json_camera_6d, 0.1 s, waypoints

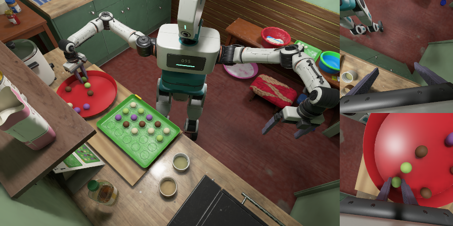R -556 -217 1221, -4 53 85, -50 72 -47, 34. L 478 88 815, -4 53 85, 99 12 -4, 128. Base. Camera 989, 4 -53 -85
{"right": {"position": [-0.556, -0.217, 1.221], "rotation": [0.866, 0.441, -0.238, -0.499, 0.725, -0.475], "gripper": 0.034}, "left": {"position": [0.478, 0.088, 0.815], "rotation": [0.123, -0.837, 0.533, 0.992, 0.123, -0.035], "gripper": 0.128}, "base": [0.000, 0.000, 0.000]}

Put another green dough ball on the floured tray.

{"right": {"position": [-0.556, -0.218, 1.221], "rotation": [0.870, 0.433, -0.235, -0.491, 0.726, -0.481], "gripper": 0.033}, "left": {"position": [0.478, 0.088, 0.814], "rotation": [0.123, -0.837, 0.533, 0.992, 0.123, -0.036], "gripper": 0.128}, "base": [0.001, 0.000, 0.000]}
